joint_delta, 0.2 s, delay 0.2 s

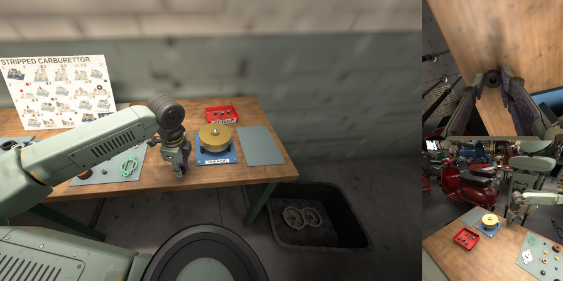R joints -82 102 77 135 72 90 -127, 547 72 21, 0 0 -100, 96 -28 0, 28. Torso joints 553. Base. Head -5 46. Camera 236 -7 483, 69 -6 -72, -9 -100 0

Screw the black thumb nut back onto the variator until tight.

R514559417445403537457490 B500500500
